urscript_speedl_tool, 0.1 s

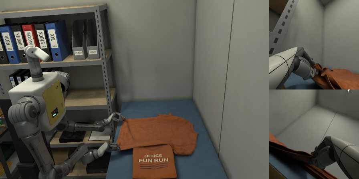R -193 1017 1303, 86 45 24, 43 -89 12, 0, tips 17 41 135, 26 54 136, 6 53 136, -11 52 132. L -170 1016 1720, 93 35 7, -22 71 -67, 0, tips 17 -42 134, 27 -54 136, 7 -51 135, -11 -52 132. Base. Camera 1077, -3 40 92, 100 7 0

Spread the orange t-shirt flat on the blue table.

speedl(in_tool([0.006, -0.013, -0.003, -0.01, 0.00, 0.04]), a=5) # right
rq_move(255) # right
set_thumb([0.000, 0.000, 0.000]) # right
set_index([0.000, 0.000, 0.000]) # right
set_middle([0.000, 0.000, 0.000]) # right
set_ring([0.000, 0.000, 0.000]) # right
speedl(in_tool([-0.010, -0.001, -0.009, 0.00, 0.00, 0.00]), a=5) # left
rq_move(255) # left
set_thumb([0.000, 0.000, 0.000]) # left
set_index([0.000, 0.000, 0.000]) # left
set_middle([0.000, 0.000, 0.000]) # left
set_ring([0.000, 0.000, 0.000]) # left
set_base([0.000, 0.000, 0.00])
